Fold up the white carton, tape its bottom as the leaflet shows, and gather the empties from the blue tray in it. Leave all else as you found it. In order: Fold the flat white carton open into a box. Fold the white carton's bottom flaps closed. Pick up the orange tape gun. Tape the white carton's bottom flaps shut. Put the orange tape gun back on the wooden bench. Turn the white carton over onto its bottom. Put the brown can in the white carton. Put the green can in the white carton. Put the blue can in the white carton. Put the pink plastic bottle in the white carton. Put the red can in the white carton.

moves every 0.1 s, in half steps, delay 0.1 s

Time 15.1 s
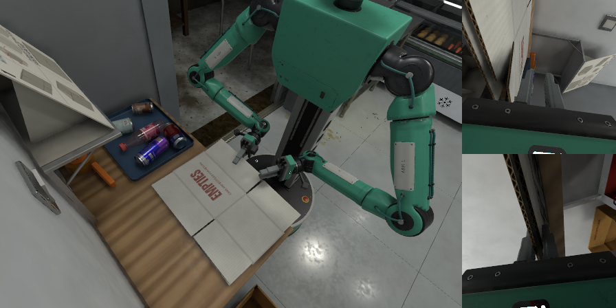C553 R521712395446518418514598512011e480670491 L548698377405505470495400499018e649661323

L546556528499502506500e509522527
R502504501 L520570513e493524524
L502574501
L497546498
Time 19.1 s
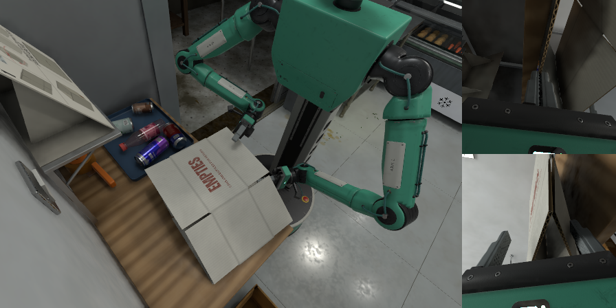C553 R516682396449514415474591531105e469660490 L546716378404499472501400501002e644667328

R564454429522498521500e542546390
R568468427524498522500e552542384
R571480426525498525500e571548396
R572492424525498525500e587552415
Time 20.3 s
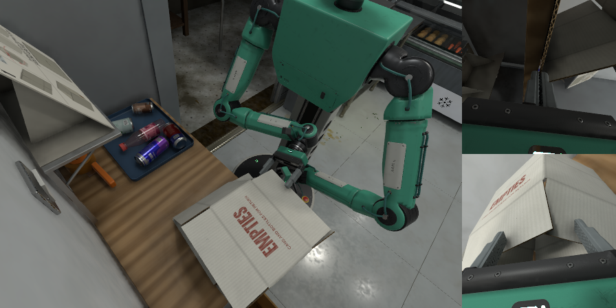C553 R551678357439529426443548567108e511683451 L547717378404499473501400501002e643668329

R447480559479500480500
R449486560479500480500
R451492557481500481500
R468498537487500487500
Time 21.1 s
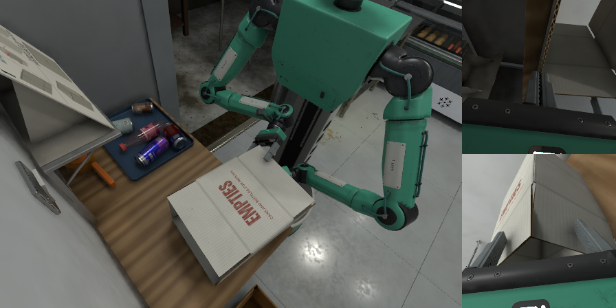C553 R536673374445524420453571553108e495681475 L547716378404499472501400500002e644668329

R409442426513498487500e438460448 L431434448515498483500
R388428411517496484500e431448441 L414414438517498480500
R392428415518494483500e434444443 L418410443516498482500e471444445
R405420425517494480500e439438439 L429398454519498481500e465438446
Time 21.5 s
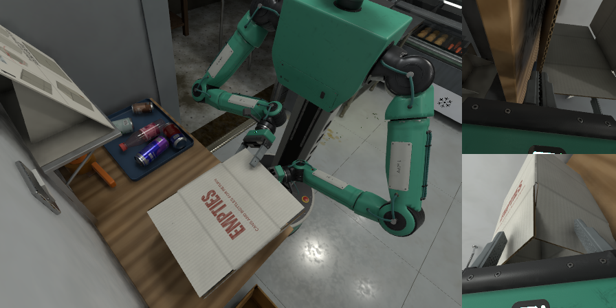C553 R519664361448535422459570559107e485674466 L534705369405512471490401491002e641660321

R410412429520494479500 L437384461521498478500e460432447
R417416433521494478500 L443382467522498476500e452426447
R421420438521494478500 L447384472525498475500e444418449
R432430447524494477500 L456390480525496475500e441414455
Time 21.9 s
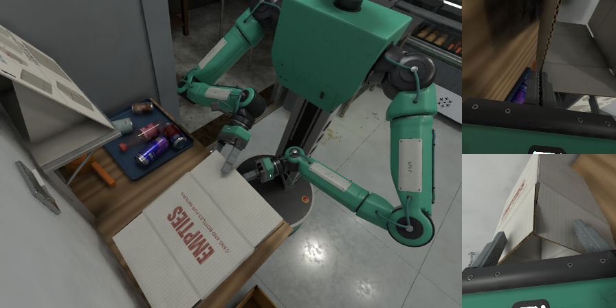C553 R499646345458553426467567567107e473659452 L520682359409532473474407475002e632646309

R442434453524494477500 L466394486525496475500e442408460
R454444460522494476500 L475402492525498475500e449410469
R462452467522494476500 L477404495525498475500e453412474
R469462474522494479500 L482414498524496477500e458418481
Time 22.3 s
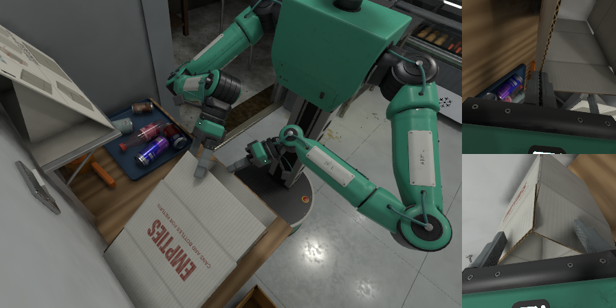C553 R485631334473571435475560576108e467645438 L512660356419554479457420458002e620627300

R477468476522494479500 L487418502524496477500e467424485
R484476481524494477500 L495422504526496476500e476432490
R491484488525494475500 L500430507526496476500e478436494
R498492492524494477500e503462469 L502440508526496476500
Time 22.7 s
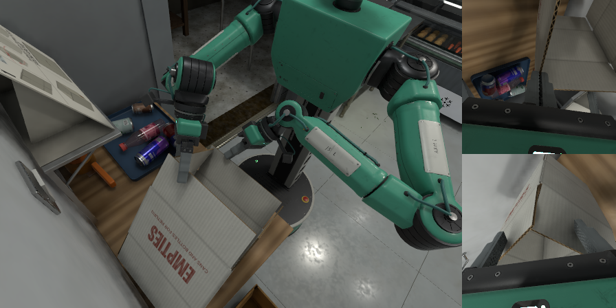C553 R479624327491586450482548586108e467632426 L510640356433574491444442441002e612606297

R505498496521494478500e494456480 L505448510525496478500
R509506501520496479500e489456487 L509456512525498478500
R514512504521496480500e492464490 L513462513525498478500
R519518507521496480500e496472491 L515468514524496480500
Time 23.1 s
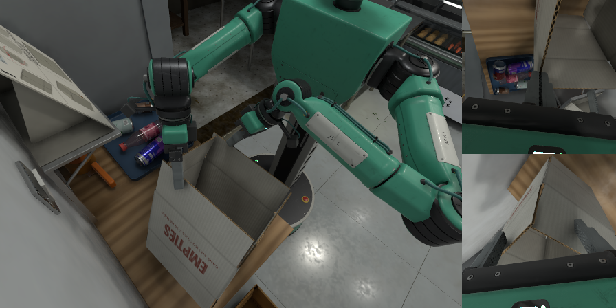C553 R479624326508593465486536592108e465623422 L512629358447585504437465431002e609598296

R523524509520496479500e496478495 L517476515524496480500
R523528512518496483500e496486500 L518488513523498481500
R524532515517496484500e496490500 L516496512519498484500
R524534515514496485500e495492501 L516502512516498486500
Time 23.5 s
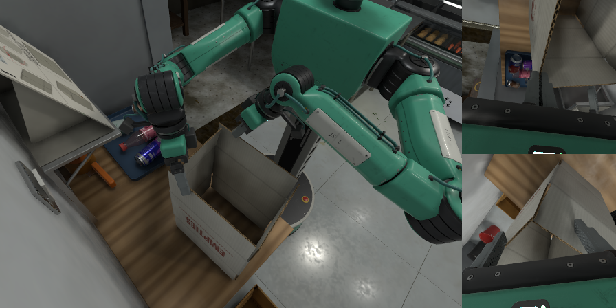C553 R484629328521595478487525596108e465620422 L515625361459590517436485425002e608597296

R520536513512498488500e495494504 L514506511513498489500
R515534509509500494500e501504503 L509512508510498492500
R510530506505500496500e504512500 L506520506508500495500
R505528503 L502524504
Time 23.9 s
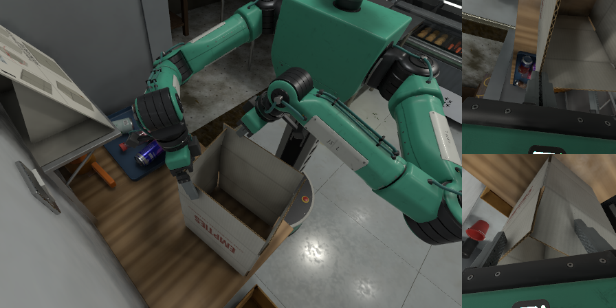C553 R488637330529595487487517598107e464619423 L518626363466591525436498423002e609599296

R503528502 L502534501
R502520501 L500536500
hold
hold
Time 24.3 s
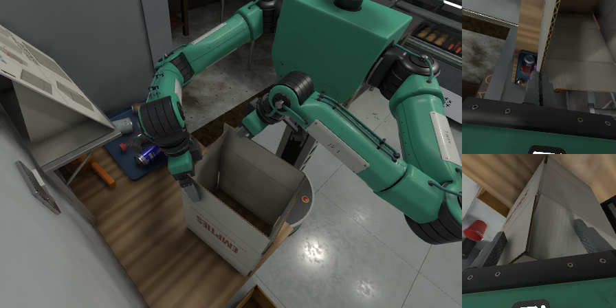C553 R488641331530595488487516598108e464622424 L518627363465590528436499423003e610601296

hold
R493482503499510486500 L500530500498500496524
R487462511498522473500
R482458515495528469500 L499526502498502496500
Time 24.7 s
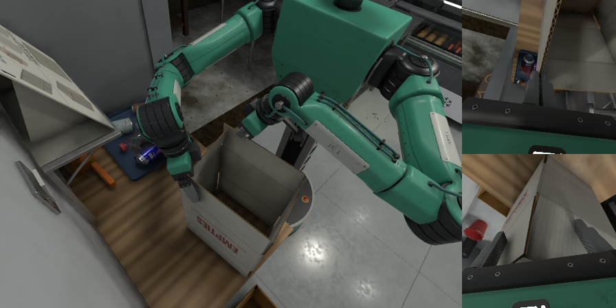C553 R488640331534593488490517598107e464622424 L518628363466590528437500422006e610601296

R486464519495528469500 L503494502
R495478523497528467500 L516458496
R500492523498526468500 L529432483499500502511
R502500515499516478500 L548438464503496507500
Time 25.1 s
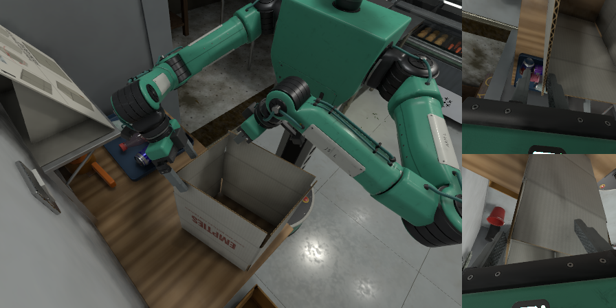C553 R484633334553581475518518597107e461630434 L520626362467590527436500423036e613598296

R501500505500506493500 L564460445507492511517
L578480433510490518500
L588490425513488522516e667520506
L591494424513486522500e679512522
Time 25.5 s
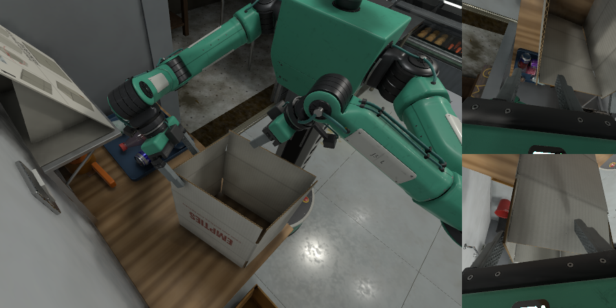C553 R484634336557577472524517595107e461631435 L532618351458586529440498420054e632600294

L588494425513486522517
L585494426513486522500
L584496427513486522516
L578506430511486523500
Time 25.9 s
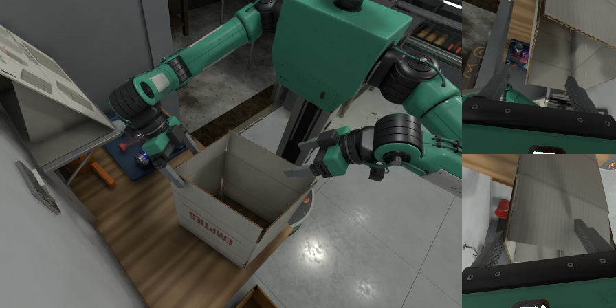C553 R485634335556578472524517596107e461631435 L551617334441575532450497414088e671601302

L565520439511486523500
L536546461511484523500
L506572478513484524500
L483580494513486522500
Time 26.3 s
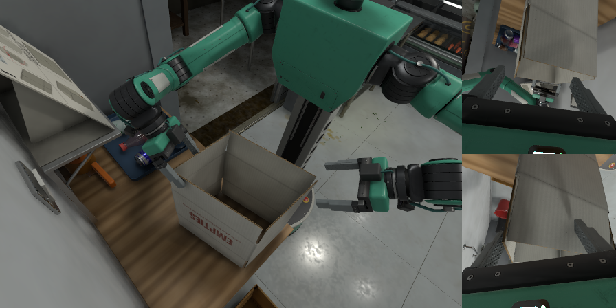C553 R485633336556578472524517596107e461631435 L564624321424557530462498408104e698594319

L468570502508488517500
L454542510505494510500
R502498504498500499497 L447514514
R508502502500506493500 L453502516498506499500
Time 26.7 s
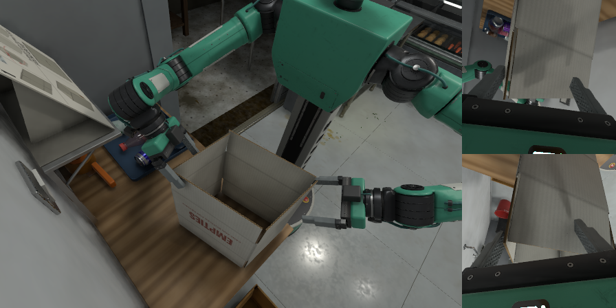C553 R484634335556578472524517596107e461631435 L558637321416547529468500405104e695599317

R513508501498510487500 L467502515498510499500
R517512499498514485500 L473498517500512500500e462518477
R520514494499514483500 L474496519500514500497
R527518491498516480497 L471496524500518500500
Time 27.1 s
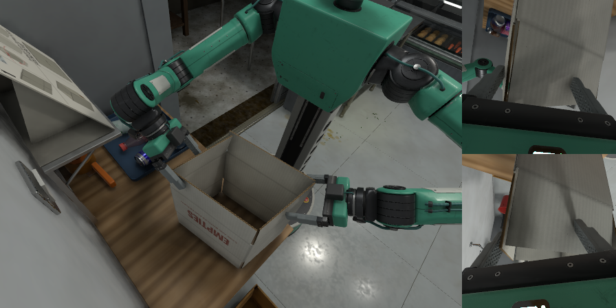C553 R486635335560573467531516594105e462635437 L550637323418547533463500407105e688604312

R532520487497518477495 L470500531500522500500
R539520482497518477500 L473510537500528500487
R544522478496520476495 L476522539499530502470
R535534481497518475500 L487532532500528500500
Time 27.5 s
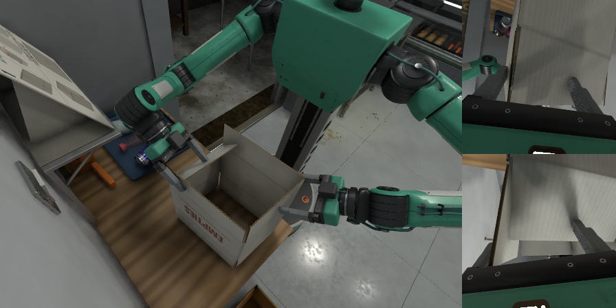C553 R489637333565564459545511589101e464641439 L547638326421547540455500411092e683607309

R525544490500516474497 L497534524500522500481
R520556494501516472500 L502536524500520500500
R522568495502514473500 L502540524501516498483
R520574491504508479500 L504536524501512498500
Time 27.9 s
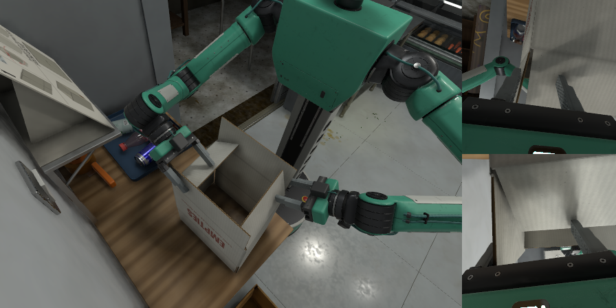C553 R491638332566553447558507581097e468649444 L547644331428547551442499418056e679612307

R520578491507502485497 L507536519501508498484
R518582490 L509534520
R517584492 L509532520
R513560494506496501500 L502520513
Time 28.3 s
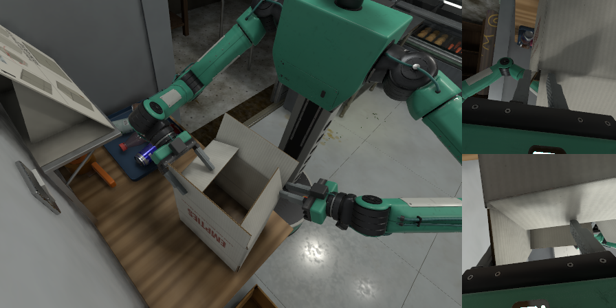C553 R490644332568545442564502577095e471656447 L551650335430547554439499421024e681613309

L499504509500502500476
hold
hold
hold
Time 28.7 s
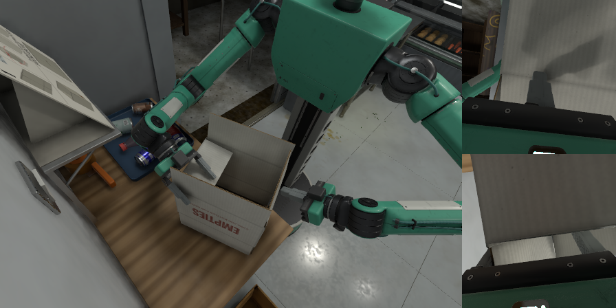C553 R492652331569547445563499578094e473658448 L551653335431547555438500422000e681614309

hold
L499500502
R499502502
hold
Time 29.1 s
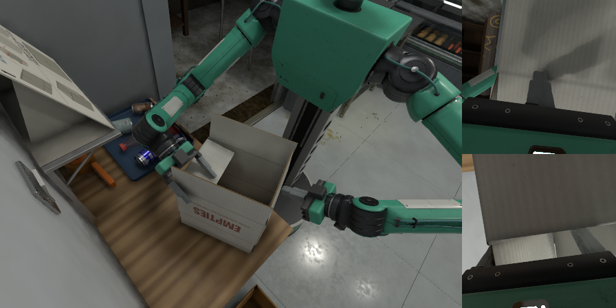C553 R492652331569547445563499578094e473658448 L551653336431547555438500422000e681614309

hold
hold
hold
L500500504
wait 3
R490500496501498503476 L525488482
R483500490501496505460 L549476462500500500520
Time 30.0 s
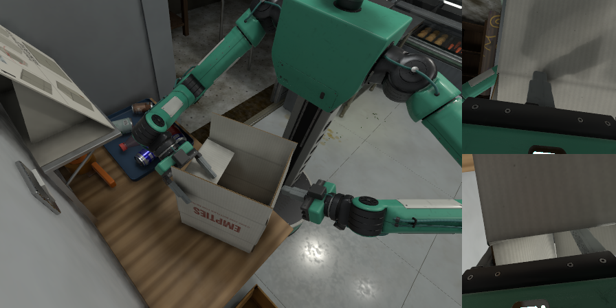C553 R492652331569547445563500578094e473658448 L552653336431547555438500422000e681614309

R480500487503496507460 L551470459500494500500
R478500486503496507460 L537470466500488500540
R477500488504496505469 L523468474500482500528
R478500489504496505484 L516468477500476500535
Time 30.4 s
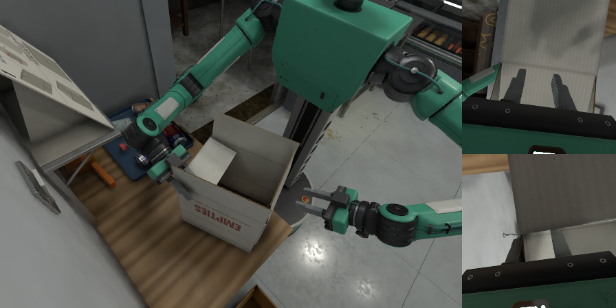C553 R487652328569551448560500580026e471653443 L561647327427547551443500418048e691606314

R487498494 L514468478500476500500
R497498501502500504493 L514468481500476500535
L514468481500476500500
R501500503501500503500 L513470482500478500500
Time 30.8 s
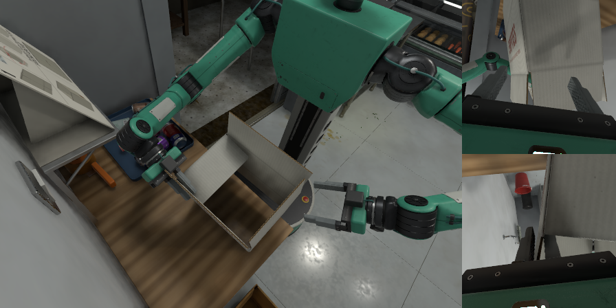C553 R485652326569552450559500581013e470651440 L564640321420547536459500409104e698598318

L507482488
L502492497499496502500
R499502502
R501502503502500501493 L500500504500500500500
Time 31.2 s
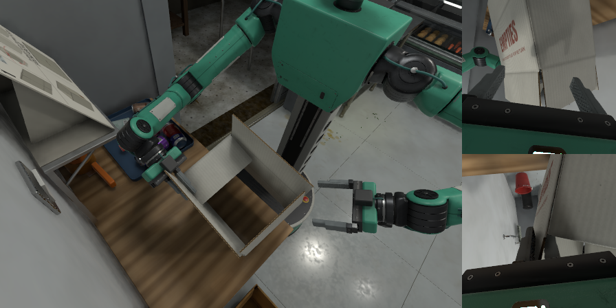C553 R485652326569552450559500581013e470651440 L566637319417547530467500406104e701593321

R501500503502500501493
R501500503502500501493 L501498503
R501498503501500503494
R501498503501502503494
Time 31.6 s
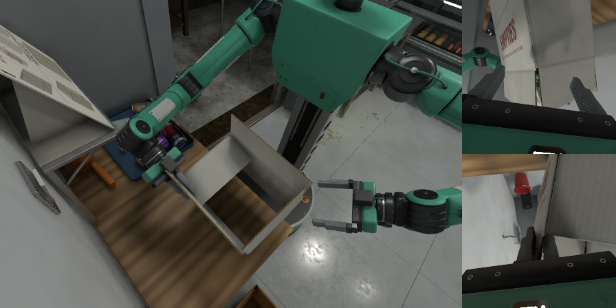C553 R485652326569552450558500581011e471651440 L566637319417547530466500406104e701593321

R501500498501504503494
R502500492501508503500
R506500490499510502500e498498499
R505500491499510502500
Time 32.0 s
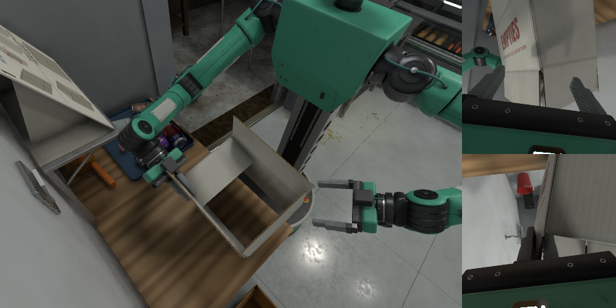C553 R486652324567552447562500579010e471651440 L566637319417547530466500406104e701593321

R502498497
hold
hold
hold
hold
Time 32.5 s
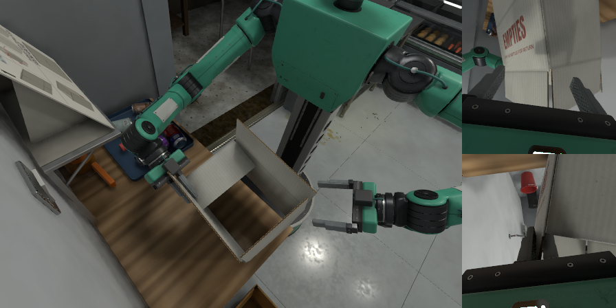C553 R486652323566552446563500577010e471651440 L566637319417547530466500406104e701593321

hold
R500498504
hold
R500498504
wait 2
R501496503
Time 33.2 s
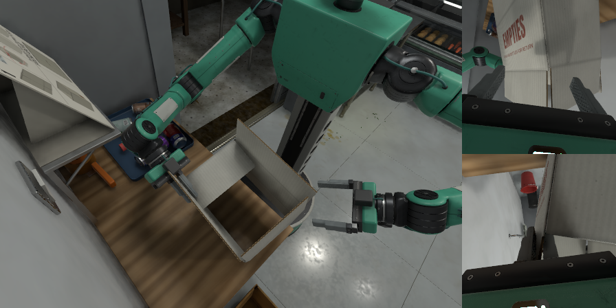C553 R486652324566552446564500577010e471651441 L566637319417547530466500406104e701593321

R502492501500500500500
R503490499498500499500
R504492500
R504492500499500497500
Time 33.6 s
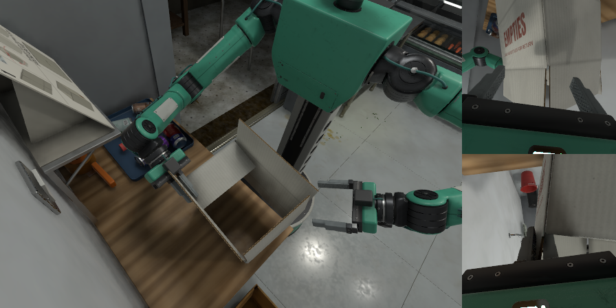C553 R487651323566552445564501577010e471651440 L566637319417547530466500406104e701593321

R504492500498500496500
R504494500
R504496500498500496500
R504498500
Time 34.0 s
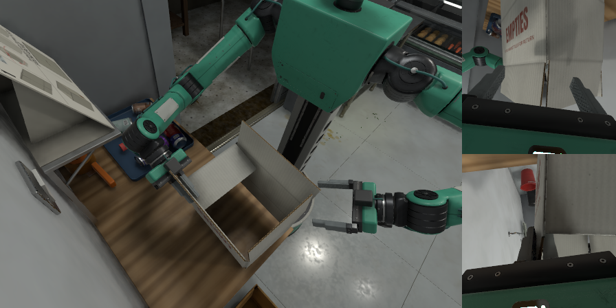C553 R488651323566551445564501577010e471651440 L566637319417547530466500406104e701593321

R504498500
R503500499
R502500501499500497500
R501502503500500496500
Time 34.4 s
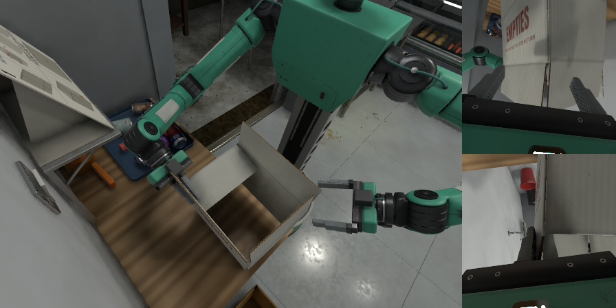C553 R488651322567550445563501577010e472652439 L566637319417547530466500406104e701593321

hold
R501500503
hold
hold
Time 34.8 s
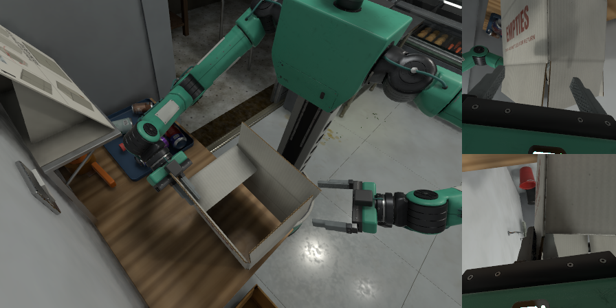C553 R488652322567549445563500577010e472652439 L566637319417547530466500406104e701593321

hold
R500492504496498502500
R498490503492496505500
R499488502491494504500
R499490502492494502500
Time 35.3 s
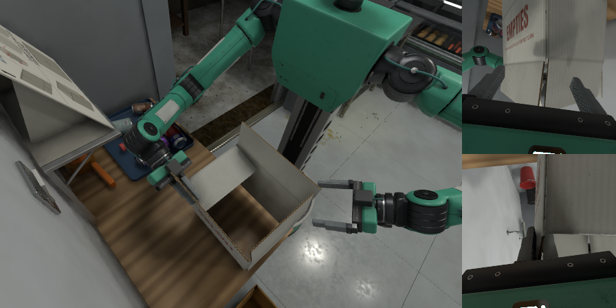C553 R488651322567549444562504578010e472652439 L566637319417547530466500406104e701593321

R499492502491494504500
R499494502489492507500
R499496502486490508500
R499496502485488509500
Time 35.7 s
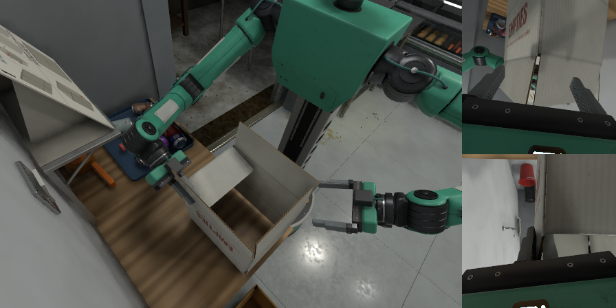C553 R488650321568549445556514581010e472651438 L566637319417547530466500406104e701593321

R498498503488490509500
R498500503490492505500
R498502503493496503500
R501504503
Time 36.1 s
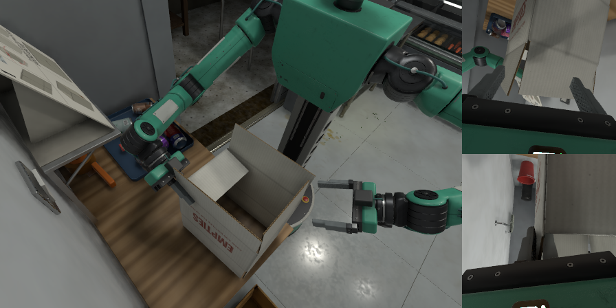C553 R488650321568548445550524583010e472651438 L566637319417547530466500406104e701593321

R501506503
R500506504
hold
hold
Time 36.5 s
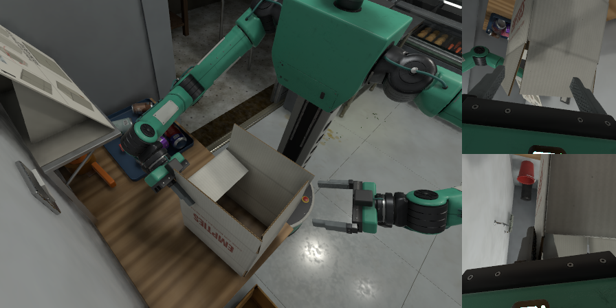C553 R488651321568548445550525583010e472651438 L566637319417547530466500406104e701593321

R501498503
hold
L496498507
L474498519
L452498532
L449498534500502500500
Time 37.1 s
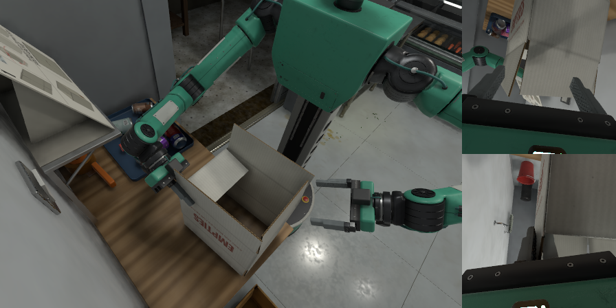C553 R488652321568549445549525583010e472652438 L564637320417547530466500406104e699595320

L457500532500504500500
L468502525500508500500e464528475
L476500520500512500500e467520477
L476496520500514500500e464524478
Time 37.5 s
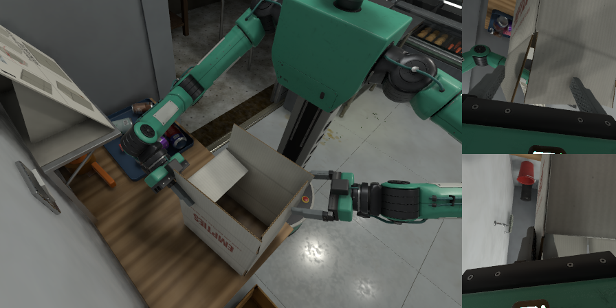C553 R487652321568548445549525583010e472652438 L554638326418547533463500407104e692603314

L476494523498514499494
L478498521498516499500
L482508522500518500485
L488518523502518501500
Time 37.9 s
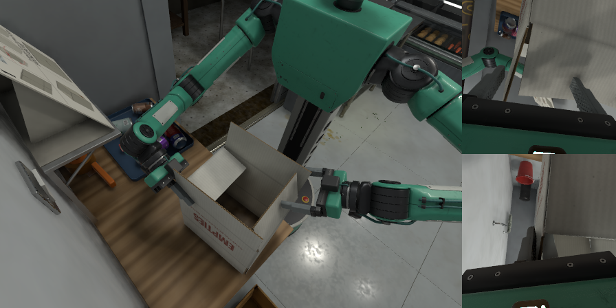C553 R487652321569549446549525584010e472651438 L549637330422547542452500412104e684608309

R502496501498502499500 L495526523500518500467
L501532522501518498500
L504534521501518498475
L507536519502514497500
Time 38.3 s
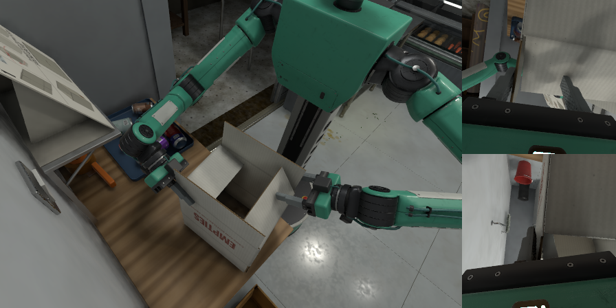C553 R488652322569549447547525584010e472651438 L548641333427546550443499418072e681612309

L507536516502510497483
L511536513499508497500
L513536510499504497485
L514532508
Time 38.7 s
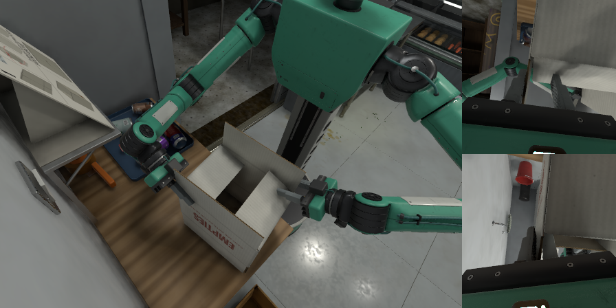C553 R487652322569549446548525584010e472651438 L549647336431546556437499423039e680615309

L510528506
L507522504
L505512503
hold
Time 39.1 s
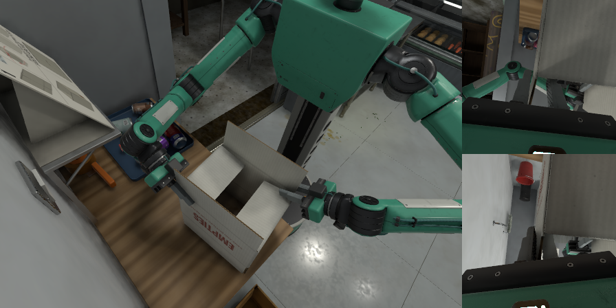C553 R487652321568549446548525584010e472651438 L551652337431546556436499423024e681616310

hold
L503502502499500497475
hold
hold
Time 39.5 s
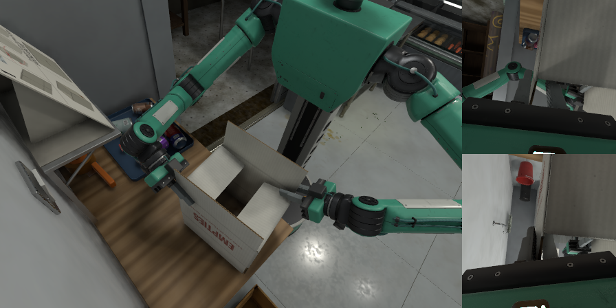C553 R487652321568549446549525584010e472651438 L552652337432546557436500423013e681616310

hold
hold
hold
R503498502497498501514
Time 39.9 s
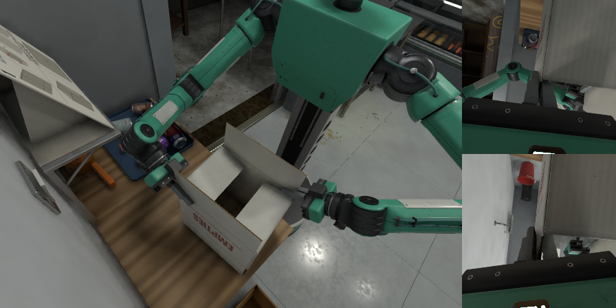C553 R487652321568549445549525583010e472651438 L552652337432547556436500423003e682615310

hold
hold
R502502504
R505502510507502497524
